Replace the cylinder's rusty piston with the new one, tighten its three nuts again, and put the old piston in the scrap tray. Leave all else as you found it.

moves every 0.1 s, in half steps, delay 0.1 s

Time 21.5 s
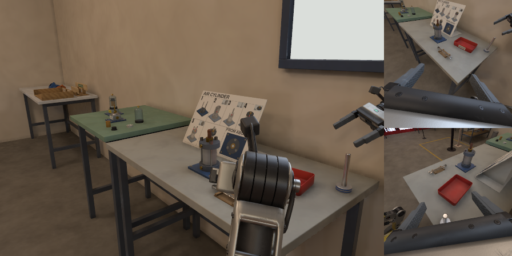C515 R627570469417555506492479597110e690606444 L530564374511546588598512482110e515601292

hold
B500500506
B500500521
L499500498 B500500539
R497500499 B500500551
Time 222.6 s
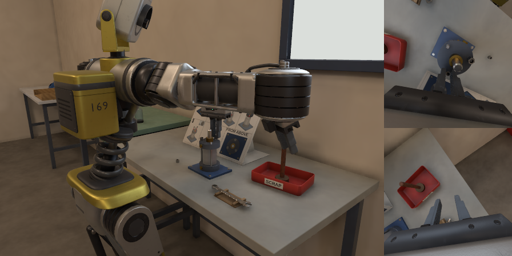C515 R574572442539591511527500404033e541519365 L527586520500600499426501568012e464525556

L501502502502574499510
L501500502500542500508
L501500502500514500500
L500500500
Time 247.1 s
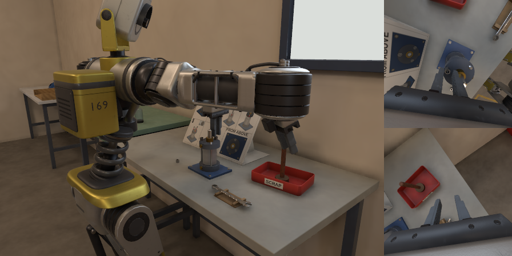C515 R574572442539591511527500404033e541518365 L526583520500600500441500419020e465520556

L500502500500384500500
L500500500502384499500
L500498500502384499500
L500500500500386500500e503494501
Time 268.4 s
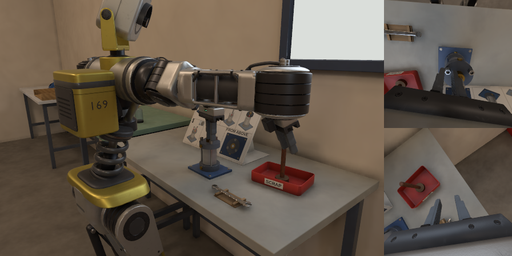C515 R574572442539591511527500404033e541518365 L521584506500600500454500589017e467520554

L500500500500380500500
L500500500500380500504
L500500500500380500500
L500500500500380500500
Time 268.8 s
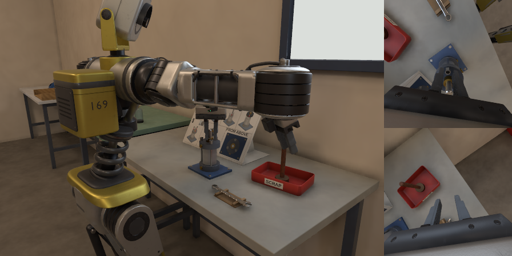C515 R574572442539591511527500404033e541518365 L521584506500600500400500508021e467520554

L500500500500380500500
L500500500500380500500
L500500500500380500500e501490497
L500500500502380499500
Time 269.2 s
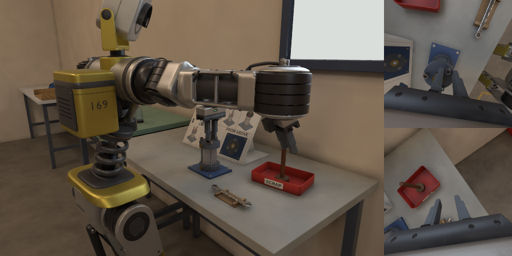C515 R574572442539591511527500404033e541518365 L521584506500600500424500435021e467520554

L500500500502380499500
L500498500500380500500
L498500501500380500500
L500500500500380500500
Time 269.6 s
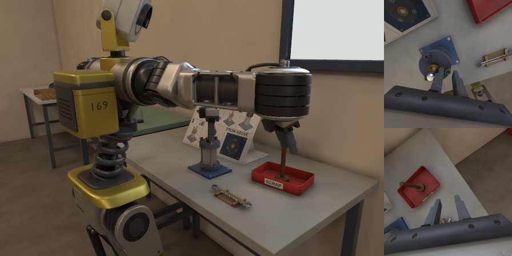C515 R574572442539591511527500404033e541519365 L521584506500600500503500400021e467519554

L500500500500380500500
L500502500500380500500
L500502500500380500500
L500500500500380500500
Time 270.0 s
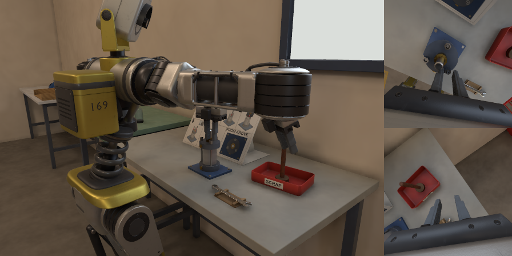C515 R574572442539591511527500404033e541519365 L521584506500600500586500449021e467519554

L500498500500380500500
L500500500500384500500
L500504500500404500500
L500508500500430500500
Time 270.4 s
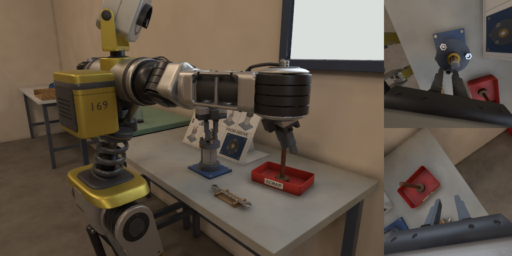C515 R574572442539591511527500404033e541519365 L521584506500600500597500524021e467519554

L500510500500462500500
L500510500
hold
hold
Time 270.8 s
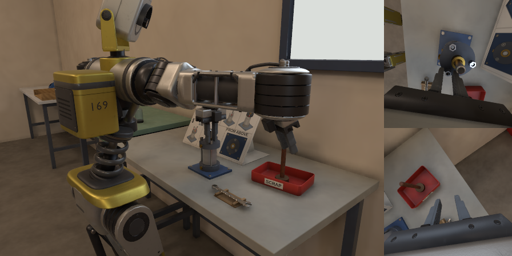C515 R574572442539591511527500404033e541519365 L521585506500600500584500555021e467520554

hold
L500500500500500500479
hold
hold
hold
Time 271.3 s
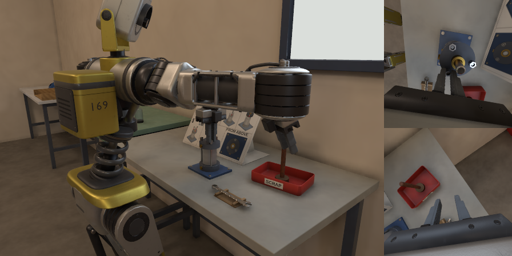C515 R574572442539591511527500404033e541519365 L521586506500600500584500554012e467520554

L500500500500526500500
L500500500500574500500
L500500500500608500500
L499500498500618500500
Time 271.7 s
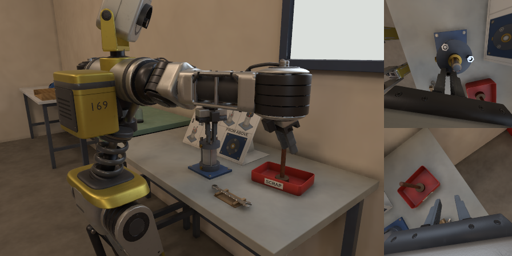C515 R574572442539591511527500404033e541519365 L521586506500600500598500521012e467520554

L499500498500620500500
L499500498500620500500
L499500498500620500500
L499500498500620500500
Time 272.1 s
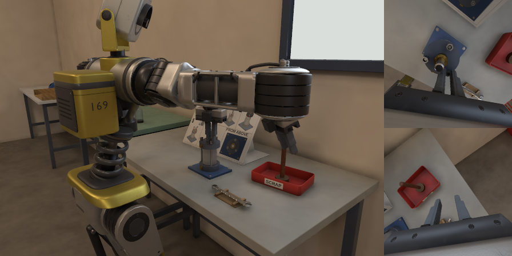C515 R574572442539591511527500404033e541519365 L521586506500600500578500437012e467520554

L499500498500620500500
L500500500500620500500
L500500500500620500500
L500500500500620500500
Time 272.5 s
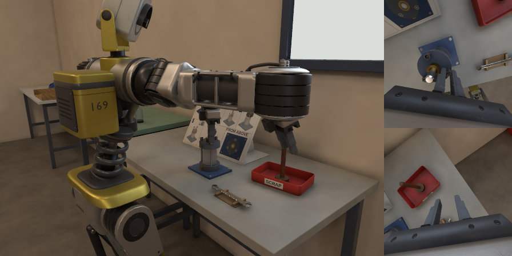C515 R574572442539591511527500404033e541519365 L521586506500600500499500400012e467521554

L500500500500620500500
L500500500500620500500
L500500500500620500500
L500500500500620500500e503494501
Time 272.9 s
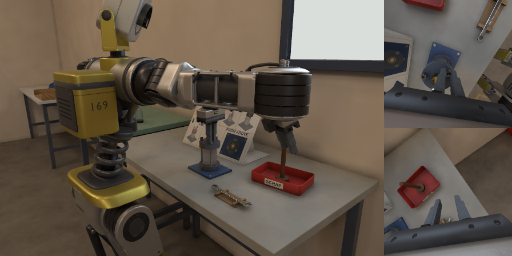C515 R574572442539591511527500404033e541519365 L521586506500600500421500438012e467521554

L500500500500620500500
L500500500500620500500
L500500500500620500500
L500500500500620500500
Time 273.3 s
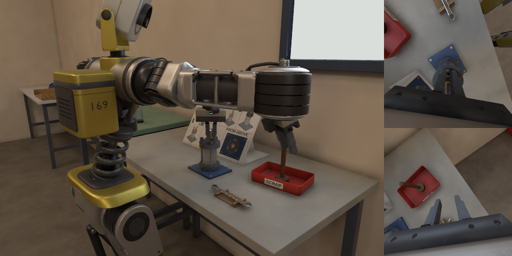C515 R574572442539591511527500404033e541518365 L521586506500600500403500523012e467520554

L500500500500620500500
L500500500500620500500
L500500500500610500500
L500500500500594500500
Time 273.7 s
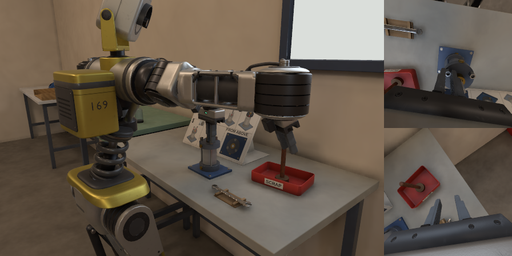C515 R574572442539591511527500404033e541518365 L521586506500600500457500590012e467520554

L500500500500566500510
L500500500500532500505
hold
hold
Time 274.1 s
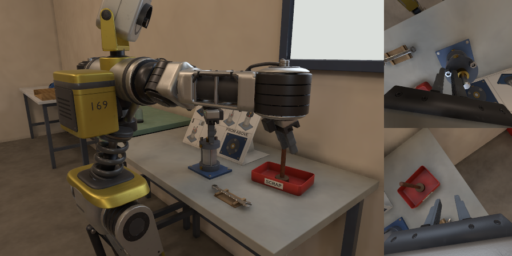C515 R574572442539591511527500404033e541518365 L521586506500600500495500600017e467521554

L500496500500494500500
L500490500500488500500
L500486500500460500500
L500490500500418500500
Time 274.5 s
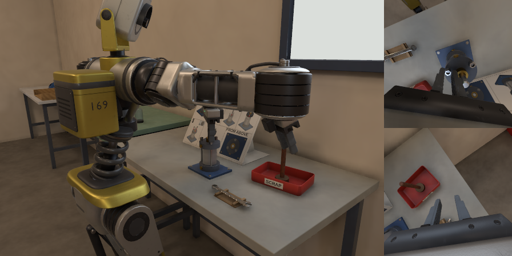C515 R574572442539591511527500404033e541518365 L521585506500600500491500600017e467520554

L500496500500390500500
L500498500500382500500e500494500
L500500500500380500500
L499500498500380500500
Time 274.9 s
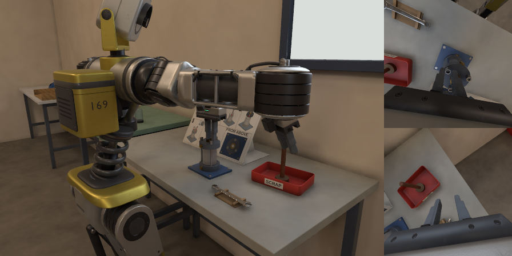C515 R574572442539591511527500404033e541518365 L521583506500600500427500568017e467519554

L500500500500380500504
L500500500500380500500
L500500500500380500500e500496500
L500500500500380500500
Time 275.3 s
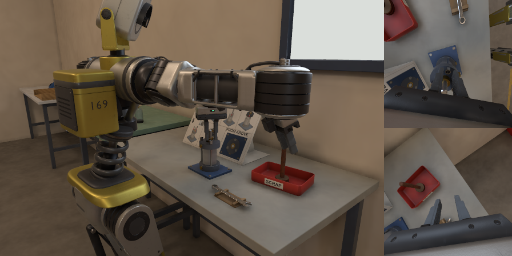C515 R574572442539591511527500404033e541518365 L521584506500600500401500485021e467519554

L500500500500380500500
L500500500500380500500
L500500500500380500500e503492496
L500500500500380500500
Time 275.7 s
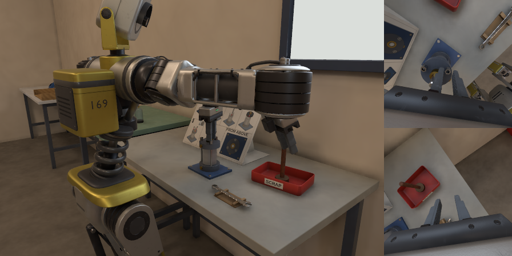C515 R574572442539591511527500404033e541518365 L521584506500600500450500414021e467519554

L498502501500382500500
L501500502500380500500
L500500500500380500500
L500500500500380500500
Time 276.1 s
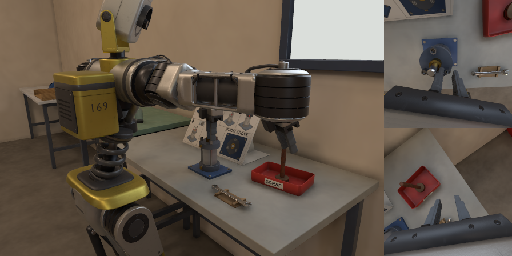C515 R574572442539591511527500404033e541519365 L521583506500600500546500411021e467517553

L498502501500380500500
L500500500500380500500
L500500500500380500500
L500500500500380500500
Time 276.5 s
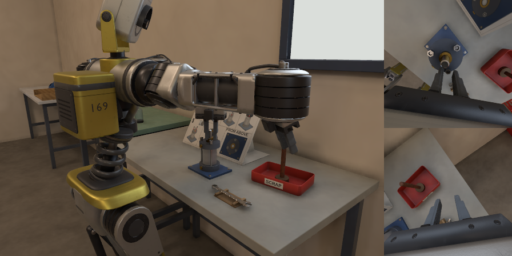C515 R574572442539591511527500404033e541519365 L521584506500600500598500481021e467517553

L500502500500394500500
L500506500500416500500
L502510499500446500500
L500512500500476500500
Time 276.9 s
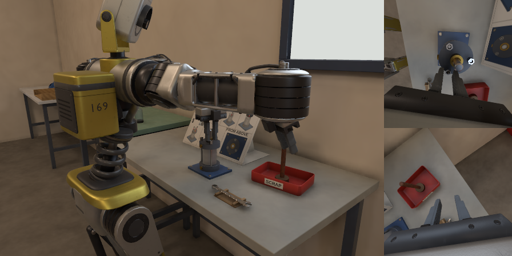C515 R574572442539591511527500404033e541519365 L521584506500600500587500550021e467516553

L500508500
L500504500
hold
hold
hold
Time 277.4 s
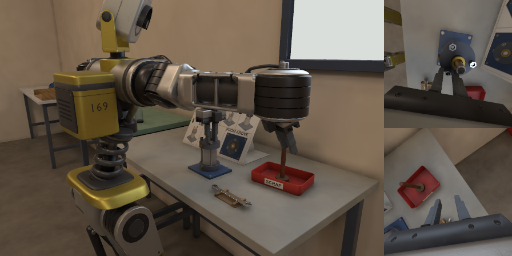C515 R574572442539591511527500404033e541519365 L521586506500600500584500555021e468517553

L500500500500500500479
hold
hold
hold
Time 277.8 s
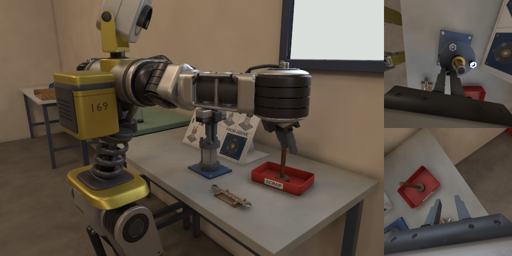C515 R574572442539591511527500404033e541519365 L521586506500600500584500555012e468517553

L500500500500528500500
L498500501500574500500
L498500501500608500500
L498500501500618500500
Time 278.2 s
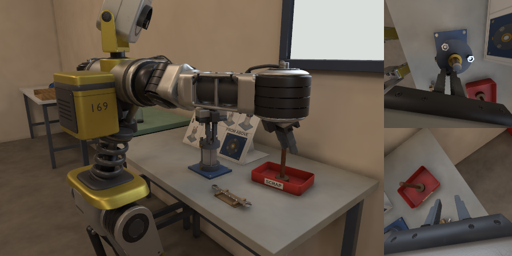C515 R574572442539591511527500404033e541519365 L521586506500600500598500521012e468518553

L498500501500620500500
L500500500500620500500
L500500500500620500500
L500500500500620500500e500494500
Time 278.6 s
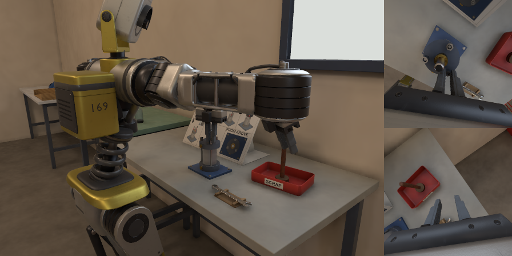C515 R574572442539591511527500404033e541519365 L521586506500600500578500437012e467519553

L500500500500620500500
L500500500500620500500
L500500500500620500500
L500500500500620500500
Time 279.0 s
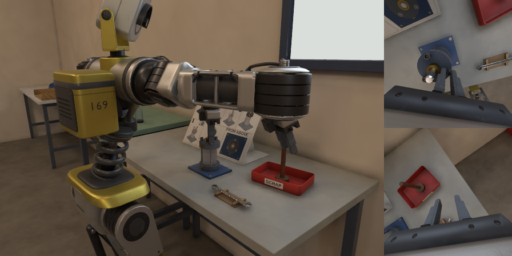C515 R574572442539591511527500404033e541518365 L521586506500600500499500400012e468518553

L500500500500620500500
L500500500500620500500
L500500500500620500500
L499500498500620500500
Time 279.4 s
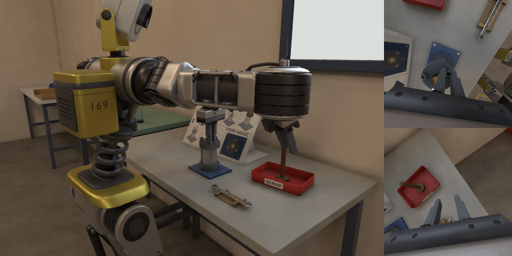C515 R574572442539591511527500404033e541518365 L521586506500600500421500439012e467519553

L499500498500618500500
L499500498498620501500
L499500498499620503500
L499500498501620502500
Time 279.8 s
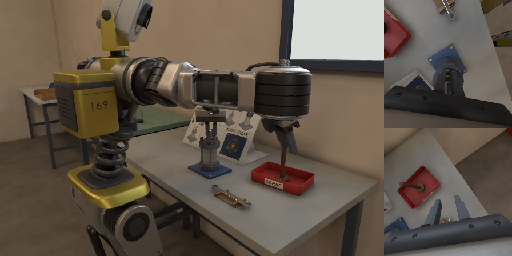C515 R574572442539591511527500404033e541518365 L521586506500600500403500523012e467519554

L499500498500620500500
L499500498500620500500
L499500498500612500500
L497500499500596500500
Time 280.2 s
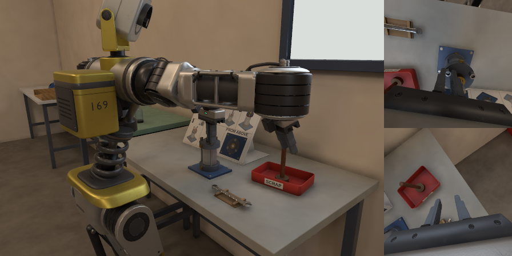C515 R574572442539591511527500404033e541518365 L521586506500600500447500585012e467520554

L497500499500566500510
L497500499501530502505
hold
L501500502500500500500
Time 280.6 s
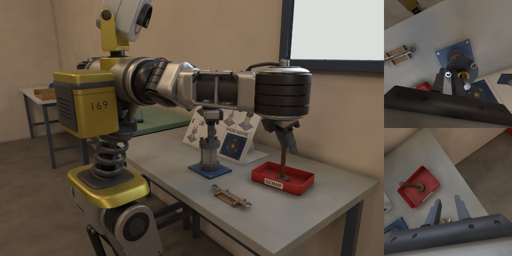C515 R574572442539591511527500404033e541518365 L521586506500600500495500600017e467520554

L501496502500496500500
L500488500500488500500
L500486500500460500500
L500490500500418500500e498484501
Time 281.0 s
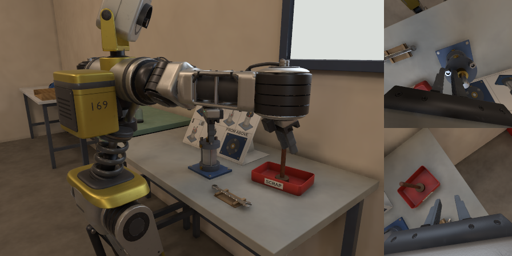C515 R574572442539591511527500404033e541518365 L521585506500600500488500599017e467519554

L501494502500390500500e498486501
L500498500500382500500
L500500500500380500500
L500500500500380500500
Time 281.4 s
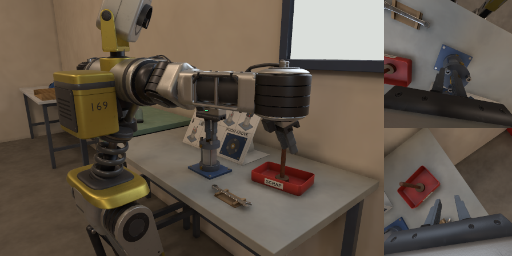C515 R574572442539591511527500404033e541519365 L521584506500600500427500569017e467517554

L500500500500380500504
L500500500500380500500
L500500500500380500500
L500500500500380500500
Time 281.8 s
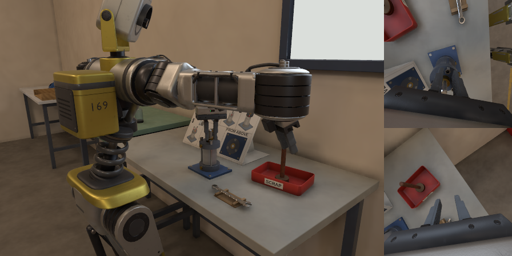C515 R574572442539591511527500404033e541519365 L521584506500600500403500475021e467517553

L500500500500380500500
L500500500500380500500
L500500500500380500500
L500500500502380499500
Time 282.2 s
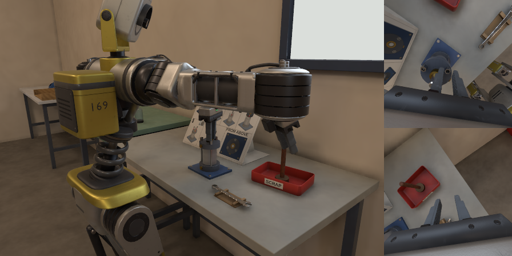C515 R574572442539591511527500404033e541519365 L521584506500600500459500409021e467517553

L498500501502380499500e503488496
L500498500500380500500
L500500500500380500500
L500500500500380500500
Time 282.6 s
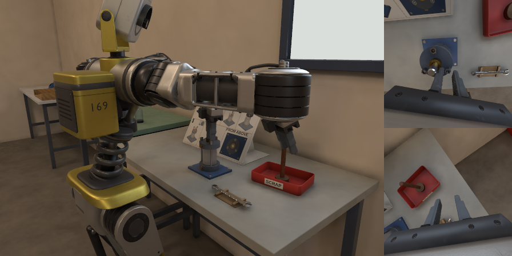C515 R574572442539591511527500404033e541519365 L521583506500600500546500411021e467515553

L498502501500380500500
L500500500500380500500
L500500500500380500500
L502500499500380500500
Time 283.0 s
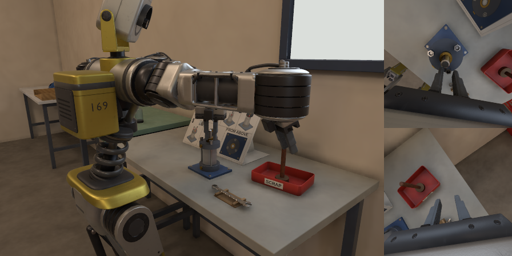C515 R574572442539591511527500404033e541519365 L521584506500600500598500481021e468514553

L500502500500394500500
L500508500500416500500
L500512500500446500500
L500512500500476500500
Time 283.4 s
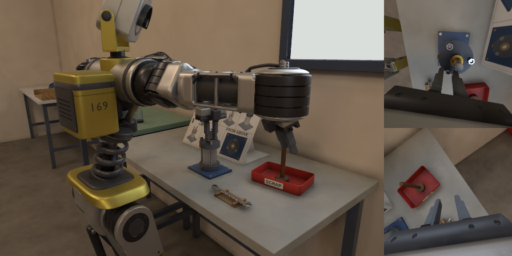C515 R574572442539591511527500404033e541519365 L521585506500600500587500550021e468514553

L500508500
L500504500
hold
hold
L500500500500500500479
